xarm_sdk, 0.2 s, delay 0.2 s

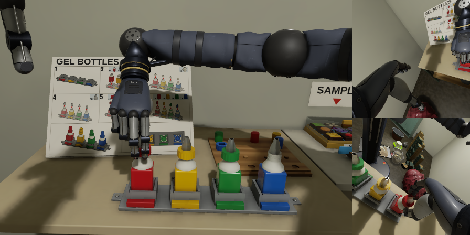R 584 -14 123, -1 1 -100, -69 72 2, 43, tips 15 18 124, 24 76 125, 6 76 125, -10 41 66, -21 39 59. L 523 227 323, 0 0 -100, -100 0 0, 96, tips 15 12 123, 21 -106 124, 4 -106 125, -13 -107 122, -28 -104 102. Base. Camera 201 323 351, 62 -72 -31, -75 -66 2
right.set_servo_cartesian([584.5, -14.3, 123.2, 179.1, 0.0, -136.2])
right.set_gripper_position(382)
right.move_thumb(15.3, 17.8, 124.5)
right.move_index(24.0, 75.9, 125.0)
right.move_middle(6.5, 76.1, 125.3)
right.move_ring(-9.9, 40.7, 66.3)
right.move_little(-21.0, 39.4, 59.3)
left.set_servo_cartesian([523.3, 227.4, 322.5, 180.0, 0.0, -90.0])
left.set_gripper_position(850)
left.move_thumb(15.1, 12.0, 123.1)
left.move_index(21.1, -105.7, 124.2)
left.move_middle(4.0, -106.2, 125.3)
left.move_ring(-12.5, -106.9, 121.5)
left.move_little(-28.1, -104.4, 102.2)
base.move(0.0, 0.0, 0.0)

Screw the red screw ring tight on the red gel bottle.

right.set_servo_cartesian([585.3, -16.3, 123.4, 179.9, 0.1, -133.0])
right.set_gripper_position(383)
right.move_thumb(15.3, 17.9, 124.5)
right.move_index(24.0, 75.6, 125.0)
right.move_middle(6.6, 76.4, 125.2)
right.move_ring(-10.0, 40.7, 65.8)
right.move_little(-21.5, 39.4, 58.6)
left.set_servo_cartesian([523.0, 226.6, 323.0, 180.0, 0.0, -90.0])
